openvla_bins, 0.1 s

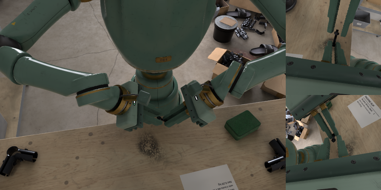R 37 59 711, 70 33 63, -2 89 -45, 19. L 72 70 734, -74 52 44, -17 -77 61, 8. Camera 759, -1 -61 -79

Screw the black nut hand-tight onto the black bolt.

128 128 128 97 113 100 45 128 128 128 128 128 128 1
